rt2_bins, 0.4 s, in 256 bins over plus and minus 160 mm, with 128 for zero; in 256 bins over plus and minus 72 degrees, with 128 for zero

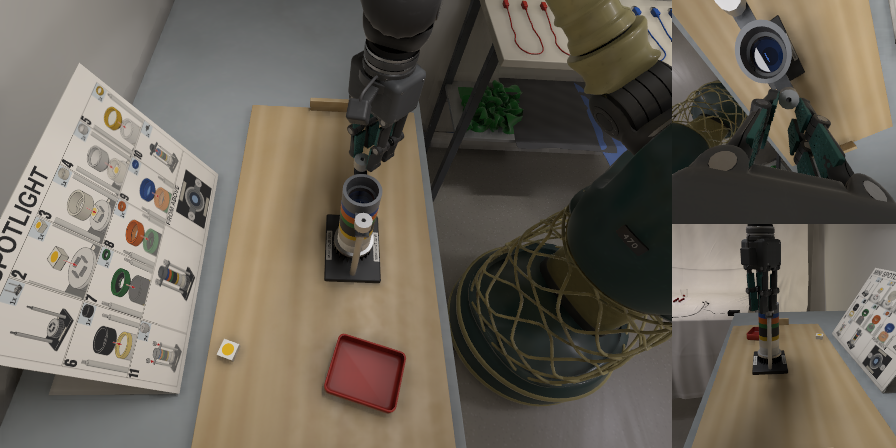R 659 -252 213, 1 0 -100, 32 -95 0, 24. Camera 895 86 655, -25 -46 -85, -91 41 5

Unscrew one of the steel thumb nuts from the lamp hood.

0 136 119 128 128 128 206 216
